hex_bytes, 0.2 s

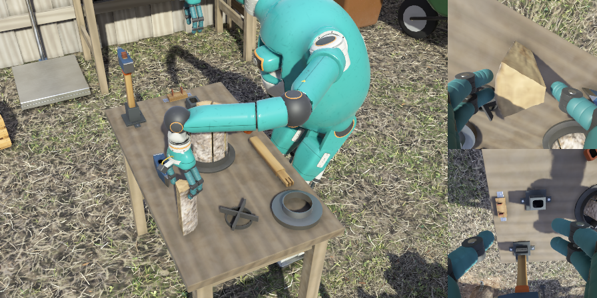R -119 803 1700, 0 100 -1, 40 -1 -91, 63, tips 0 -40 146, 12 39 146, -12 39 146. L -122 987 1038, 0 100 0, -75 0 66, 62, tips 0 40 146, 12 -39 147, -12 -39 146. Base. Camera 1879, 0 63 77, 100 1 0

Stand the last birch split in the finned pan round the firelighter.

8008008008008008008028008008008008008008008008008027FF81B800800800802800800800800800800800800800800800800
